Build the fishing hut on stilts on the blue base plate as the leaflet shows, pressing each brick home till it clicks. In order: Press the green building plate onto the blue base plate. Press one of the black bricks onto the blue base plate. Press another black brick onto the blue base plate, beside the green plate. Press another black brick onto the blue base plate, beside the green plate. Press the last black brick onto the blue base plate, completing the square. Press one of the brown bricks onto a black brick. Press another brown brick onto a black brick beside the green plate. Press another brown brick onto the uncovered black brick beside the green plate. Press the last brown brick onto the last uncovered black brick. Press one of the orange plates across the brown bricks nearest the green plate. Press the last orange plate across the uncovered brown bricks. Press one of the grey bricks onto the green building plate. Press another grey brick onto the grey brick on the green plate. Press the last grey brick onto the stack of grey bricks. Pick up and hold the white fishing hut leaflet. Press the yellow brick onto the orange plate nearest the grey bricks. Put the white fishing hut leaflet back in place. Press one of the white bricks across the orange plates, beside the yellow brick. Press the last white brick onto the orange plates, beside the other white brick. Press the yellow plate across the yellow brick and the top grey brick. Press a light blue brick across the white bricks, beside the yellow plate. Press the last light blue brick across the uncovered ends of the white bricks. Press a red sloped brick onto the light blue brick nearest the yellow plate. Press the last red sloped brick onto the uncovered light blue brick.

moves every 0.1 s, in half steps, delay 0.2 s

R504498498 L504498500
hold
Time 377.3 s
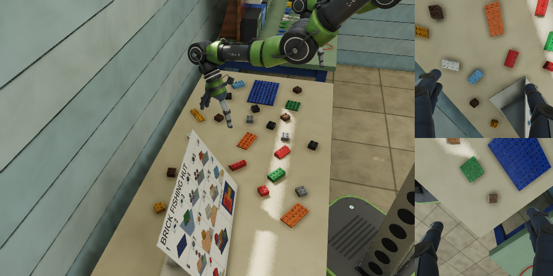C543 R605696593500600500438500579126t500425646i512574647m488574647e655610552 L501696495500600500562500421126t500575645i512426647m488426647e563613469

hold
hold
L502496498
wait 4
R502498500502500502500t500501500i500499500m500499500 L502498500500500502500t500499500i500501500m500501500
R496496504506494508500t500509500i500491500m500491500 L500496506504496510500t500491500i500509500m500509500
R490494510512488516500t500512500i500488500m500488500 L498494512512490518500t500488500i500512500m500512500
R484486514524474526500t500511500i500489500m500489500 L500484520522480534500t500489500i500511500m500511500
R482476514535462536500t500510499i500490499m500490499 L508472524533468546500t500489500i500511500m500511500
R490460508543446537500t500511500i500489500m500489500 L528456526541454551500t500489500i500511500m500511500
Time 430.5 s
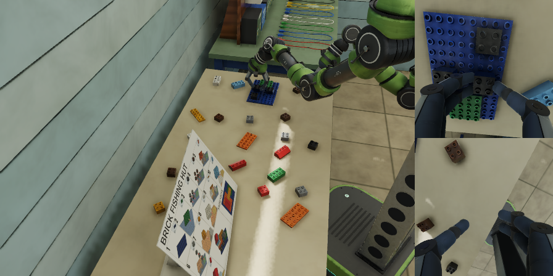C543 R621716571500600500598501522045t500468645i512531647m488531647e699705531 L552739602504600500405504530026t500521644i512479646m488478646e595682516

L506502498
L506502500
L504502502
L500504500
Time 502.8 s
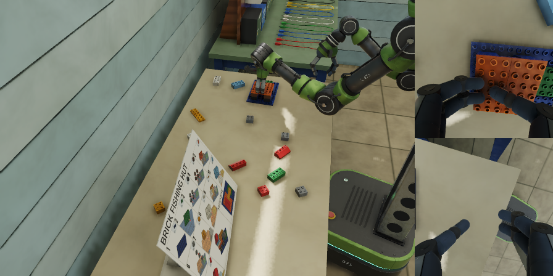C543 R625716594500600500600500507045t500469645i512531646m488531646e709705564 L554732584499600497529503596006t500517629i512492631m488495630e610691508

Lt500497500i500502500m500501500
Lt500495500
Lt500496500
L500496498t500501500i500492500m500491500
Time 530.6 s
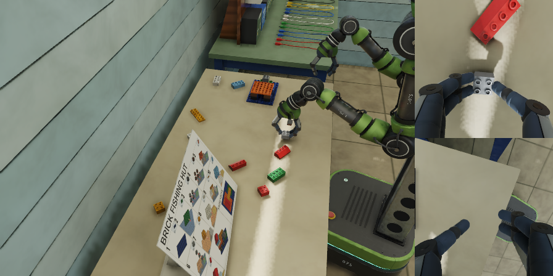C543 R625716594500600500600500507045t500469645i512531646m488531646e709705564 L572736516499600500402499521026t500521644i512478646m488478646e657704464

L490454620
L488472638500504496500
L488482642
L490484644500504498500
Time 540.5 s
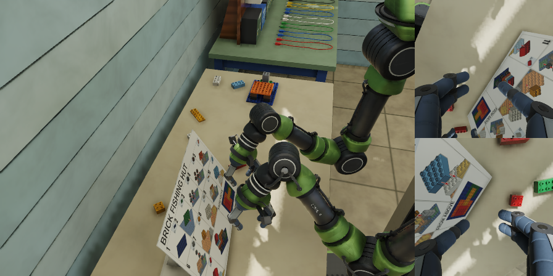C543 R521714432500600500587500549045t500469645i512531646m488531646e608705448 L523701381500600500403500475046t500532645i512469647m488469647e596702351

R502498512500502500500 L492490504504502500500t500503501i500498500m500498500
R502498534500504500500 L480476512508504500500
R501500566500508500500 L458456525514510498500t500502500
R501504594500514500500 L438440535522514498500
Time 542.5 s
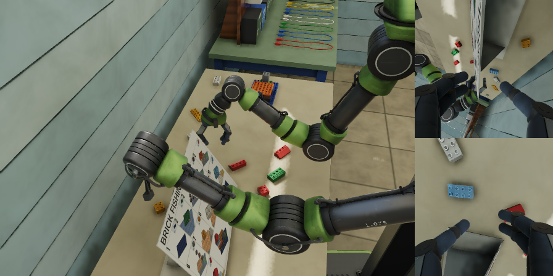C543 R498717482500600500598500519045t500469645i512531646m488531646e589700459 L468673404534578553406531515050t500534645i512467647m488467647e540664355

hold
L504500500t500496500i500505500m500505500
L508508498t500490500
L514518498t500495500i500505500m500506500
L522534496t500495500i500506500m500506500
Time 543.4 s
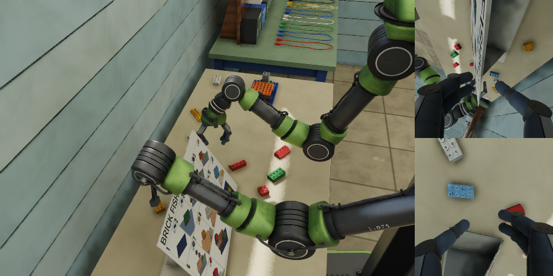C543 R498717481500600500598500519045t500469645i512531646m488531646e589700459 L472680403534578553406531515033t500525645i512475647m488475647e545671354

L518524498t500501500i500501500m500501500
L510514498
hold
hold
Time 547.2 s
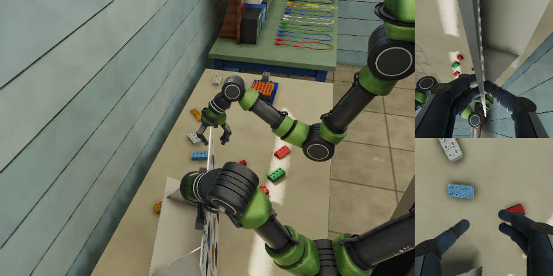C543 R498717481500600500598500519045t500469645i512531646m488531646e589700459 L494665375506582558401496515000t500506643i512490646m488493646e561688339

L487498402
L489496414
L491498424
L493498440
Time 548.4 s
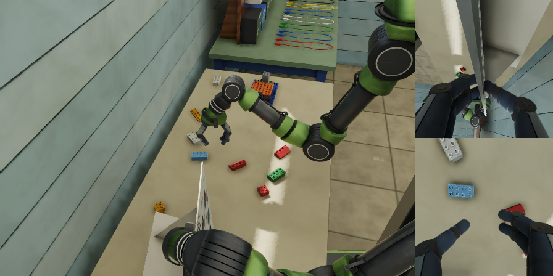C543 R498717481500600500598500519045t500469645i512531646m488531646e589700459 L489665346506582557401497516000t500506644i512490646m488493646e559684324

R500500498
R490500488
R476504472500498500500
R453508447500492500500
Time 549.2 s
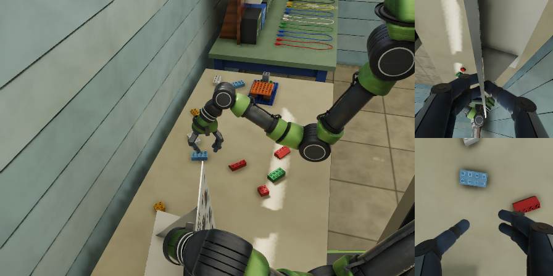C543 R487719469501600500597499525045t500469645i512531646m488531646e581698456 L490665346506582557401497516000t500506644i512490646m488493646e559684324

R402522387500478502500
R402522387498478502500
R402524387498478502500
R406524393498480502500
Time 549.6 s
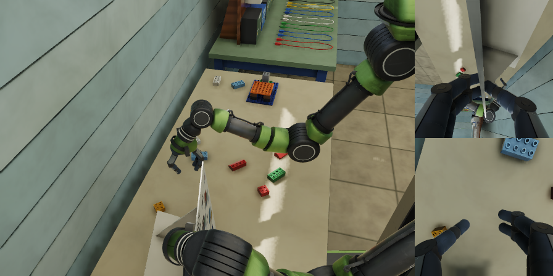C543 R469724448501600501593499538045t500469645i512531646m488531646e568692451 L490665346506582557401497516000t500506644i512490646m488494646e559684324

R415526401498482502500
R431530419500486502500
R447534439
R469534464500496504500
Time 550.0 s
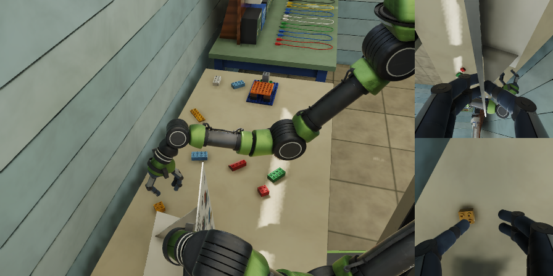C543 R453729430501600501588498548045t500469645i512531646m488531646e555681444 L489665346506582557401497516000t500506644i512490646m488494646e559684325

R488530484498498504500
R500520498
R502508502
hold
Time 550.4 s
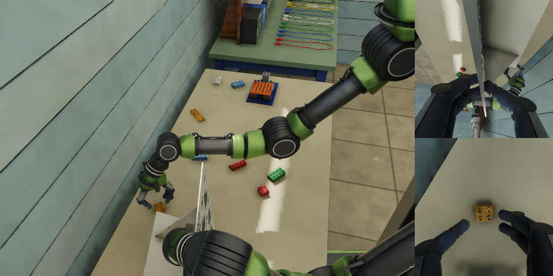C543 R449735425500600500587499550045t500469645i512531646m488531646e551678442 L490665346506582557401497516000t500506644i512490646m488494646e559684324

hold
Lt500484492m500518490
hold
hold
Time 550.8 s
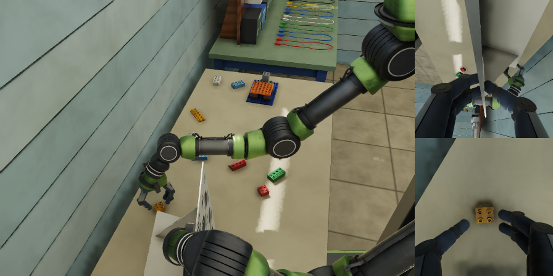C543 R449735426500600500587500550045t500469645i512531646m488531646e551678443 L490665346506582557401497516000t500506644i512490646m488494646e559684324

R502496502
hold
hold
R502512504500504500500
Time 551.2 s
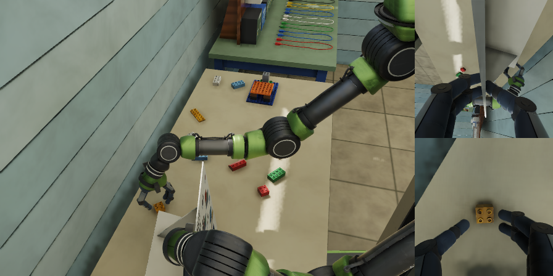C543 R449735426500600500587500550045t500469645i512531646m488531646e551678443 L490665346506582557401497516000t500507644i512490646m488494646e559684324

R502524508500508500500
R504530508
R504524504
R502514502
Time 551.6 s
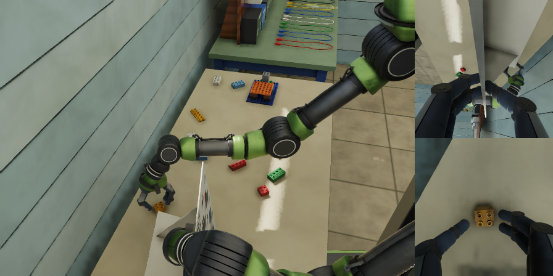C543 R449739427500600500588500547045t500469645i512531646m488531646e551678443 L490665346506582557401497516000t500507644i512490646m488494646e559684324

hold
R502498500
hold
hold
Rt500503500i500496500m500497500
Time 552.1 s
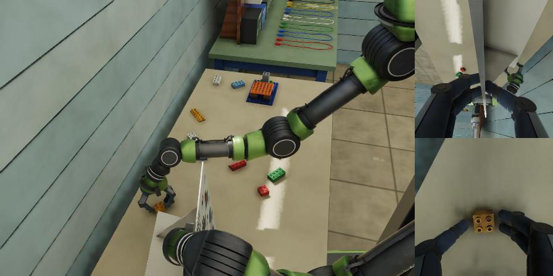C543 R449741427500600500588500547045t500469645i512531646m488531646e551678443 L490665346506582557401497516000t500507644i512490646m488494646e559684324

Rt500511500i500488500m500489500
Rt500511500
Rt500502500i500498500m500499500
Rt500508497i500494498m500494498
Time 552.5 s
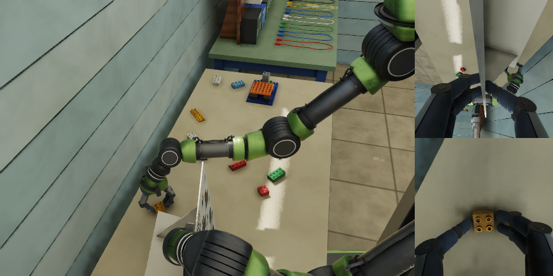C543 R449741427500600500588500547029t500477645i512523647m488523646e551678443 L490665346506582557401497516000t500507644i512490646m488494646e559684324

Rt500517493i500487495m500487496
R502496502t500522491i500483494m500483495
R502480502t500520492i500483494
R506462508i500482494m500483494
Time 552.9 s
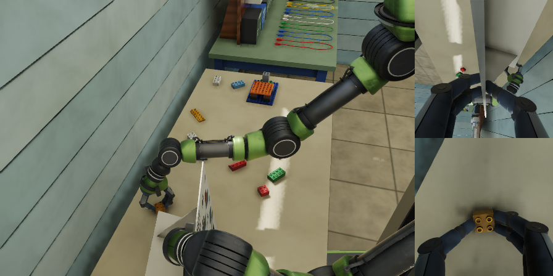C543 R449741427500600500588500547026t500479644i512522646m488522646e551678443 L490665346506582557401497516000t500507644i512490646m488494646e559684324

R527452536500504500500
R547452571500506500500
R567462603500510498500
R578474619500512498500
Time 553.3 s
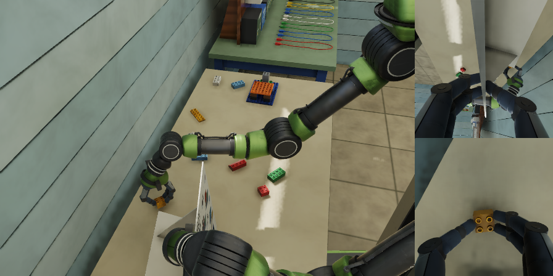C543 R453734432500600500589500545025t500479644i512522646m488522646e555682445 L489665346506582557401497516000t500507644i512490646m488494646e559684324

R582484627500514498500
R584490629500516498500
R584490629500516498500
R584492629500516498500
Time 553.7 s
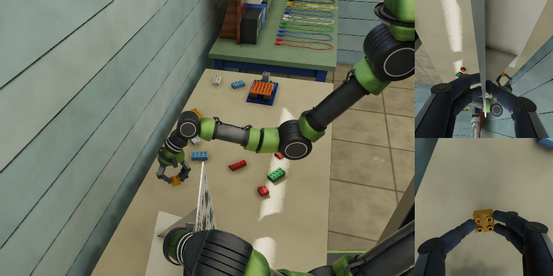C543 R466730454500600500593500538025t500479644i512522646m488522646e567691453 L490665346506582557401497516000t500507644i512490646m488494646e559684324

R584490629500516498500
R584490629500518496500
R584490627500518496500
R582490627500518496500
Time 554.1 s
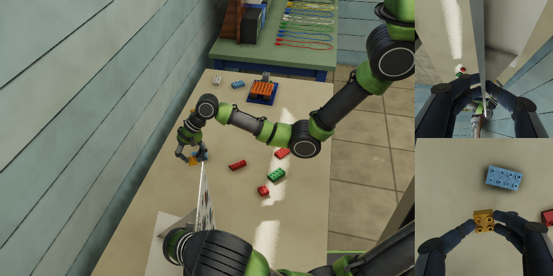C543 R481728477501600499596500528025t500479644i512522646m488522646e578696460 L490665346506582557401497516000t500507644i512490646m488494646e559684324

R582490627502518498500
R582490627502520498500
R582492625502520498500
R582490625500520498500
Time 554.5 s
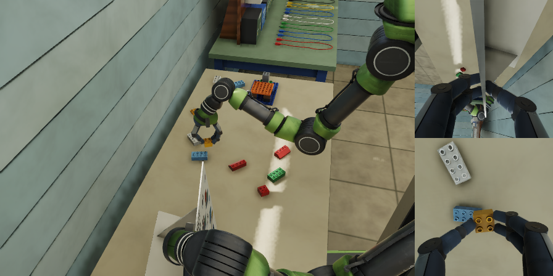C543 R495727499502600499599498517025t500479644i512522646m488522646e585698465 L490665346506582557401497516000t500507644i512490646m488494646e559684324

R582490625500518498500
R582488627500518498500
R582490627502518498500
R582488627502520498500 Lt500485493i500517492m500519490
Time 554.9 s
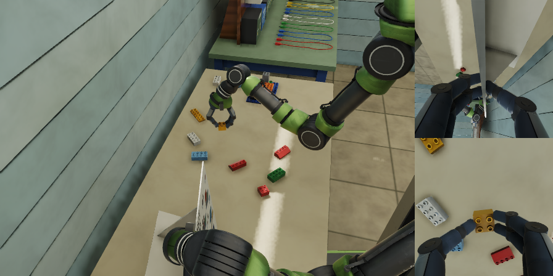C543 R509725522503600499600498505025t500479644i512522646m488522646e589698472 L490665346506582557401497516000t500507644i512490646m488494646e559684324

R582490625502520498500
R582490625500518498500
R582488625502518498500
R584488627502518498500
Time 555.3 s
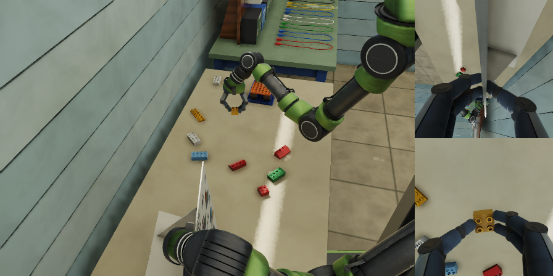C543 R524724545503600498600497493025t500479644i512522646m488522646e591696481 L490665346506582557401497516000t500507645i512491646m488494646e559684324

R584488627502518498500
R582488627502516498500
R582488625502516498500
R582490623502516498500
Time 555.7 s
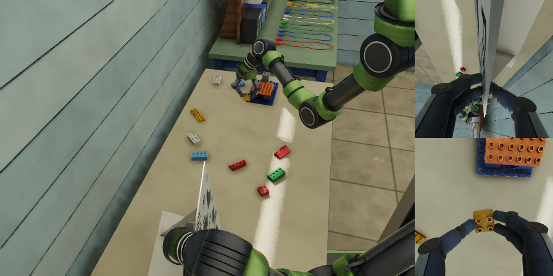C543 R538722568504600498598496482025t500479644i512522646m488522646e593691493 L490665346506582557401497516000t500507645i512491646m488494646e559684324

R578492619502514500500
R574496611502512500500
R563504593502510500500
R549512573502508498500
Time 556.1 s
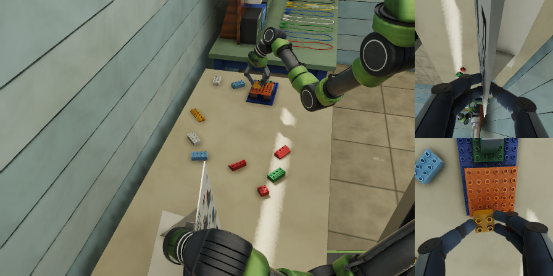C543 R552721590504600498596495473025t500479644i512522646m488522646e596682507 L490665346506582557401497516000t500507645i512491646m488494646e559684324

R531522544
R514524520
R506520502
hold
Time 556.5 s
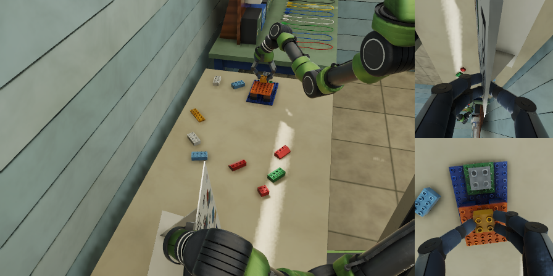C543 R558725600505600498595494470025t500479644i512522646m488522646e598677514 L490665346506582557401497516000t500507645i512491646m488494646e559684324

Rt500518493m500482494
hold
hold
hold
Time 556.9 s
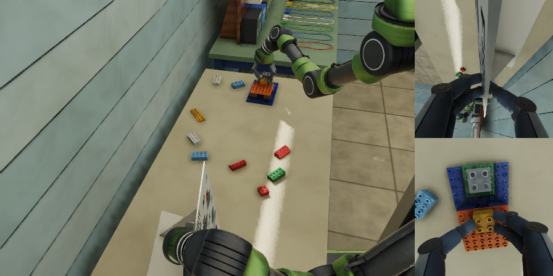C543 R559726600505600498595494470025t500479644i512522646m488522646e598677513 L490665346506582557401497516000t500507645i512491646m488494646e559684324

hold
R500496496
hold
hold
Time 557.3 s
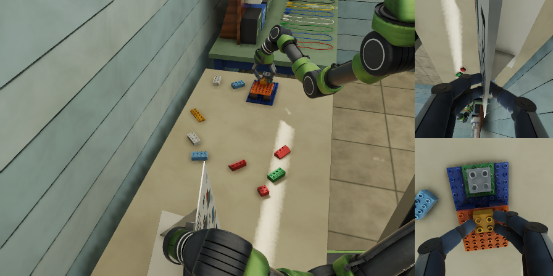C543 R558726600505600498595494470025t500479644i512522646m488522646e598677513 L490665346506582557401497516000t500507645i512491646m488494646e559684324

hold
R502502498
R502506498
R502508498
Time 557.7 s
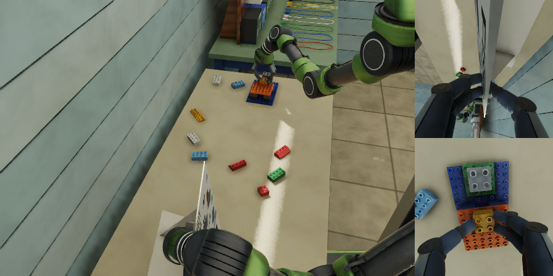C543 R558726600505600498595494470025t500479644i512522646m488522646e598677513 L490665346506582557401497516000t500507645i512491646m488494646e559684324

R500506498
R502502496
hold
R504500496
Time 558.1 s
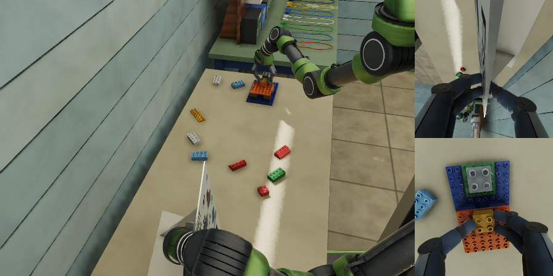C543 R558727600505600498595494470025t500479644i512522646m488522646e598677513 L490665346506582557401497516000t500507645i512491646m488494646e559684324

R506500498
R506500500
R504500502
R502500502
R500500502
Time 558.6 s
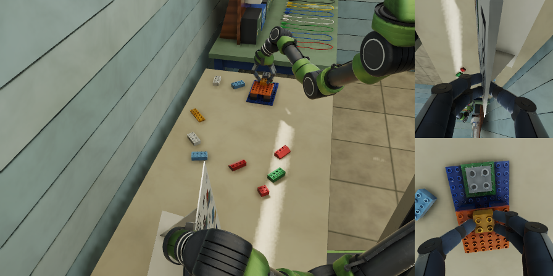C543 R559727600505600498595494470025t500479644i512522646m488522646e598677513 L490665346506582557401497516000t500507645i512491646m488494646e559684324

R500502500
R502504498
R502510496
R502518498
R502522498
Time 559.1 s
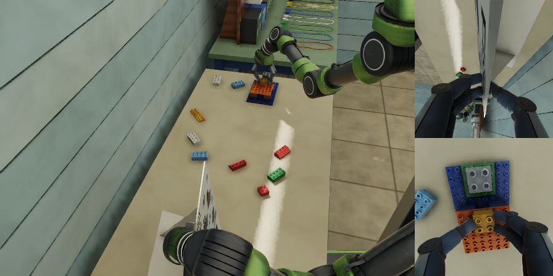C543 R558727600505600499595494470025t500479644i512522646m488522646e598677513 L490665346506582557401497516000t500507645i512491646m488494646e559684325

R502524498
hold
R502520498498500500500t500517495
hold
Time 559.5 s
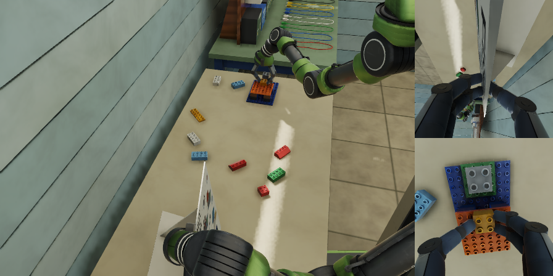C543 R558728600505600499595495470025t500479643i512522646m488522646e598677513 L490665346506582557401497516000t500507645i512491646m488494646e559684325

Rt500519493i500483495m500484495
hold
R502518498t500515494i500487496m500487496 L500496504
R502510496t500505499i500495499m500495499 L502496510
R502500496t500499500i500501500m500500501 L506496522
R502498498t500497500i500501500m500501500 L511496538
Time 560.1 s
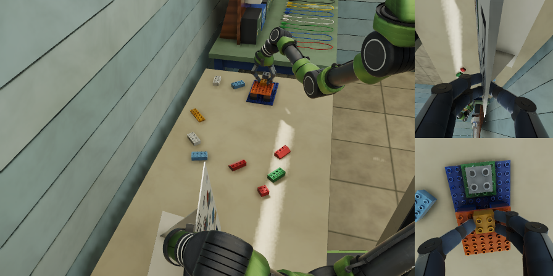C543 R558728600505600499595495470026t500479643i512523646m488523646e598677513 L490665346506582557401497516000t500507645i512491646m488494646e559684325

R502496498t500497500i500503500m500503500 L515496552500502500500
R504484498t500496501i500503500m500504500 L519498568
R504470498t500493501i500506500m500506500 L523498580
R502456498t500493501 L525498590502502500500
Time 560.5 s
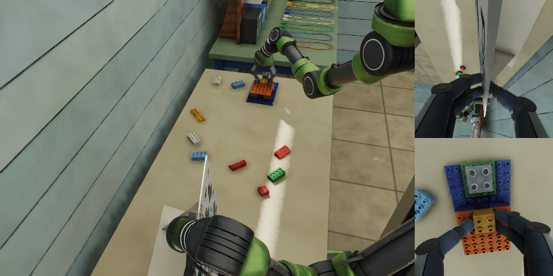C543 R558728600505600498595494470033t500476644i512525646m488526646e598677513 L491665355507582557401497516000t500507645i512491646m488494646e560686329

R502450498t500495501 L525496596
R502454498 L525496600500504500500
R502466498 L525496600
R502480498 L525496600
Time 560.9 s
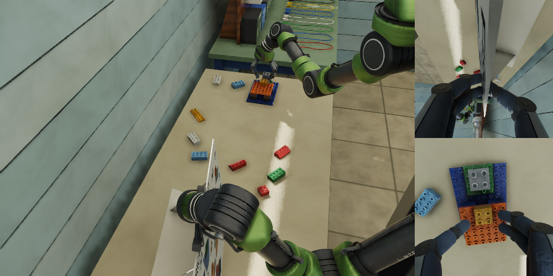C543 R558720600505600498595495470044t500469645i512530646m488530646e598677513 L495665372508582557402497518000t500507645i512491646m488494646e561688338

Rt500499500 L525498598502502502500
L525506596
L523520588
L515548564500502500500
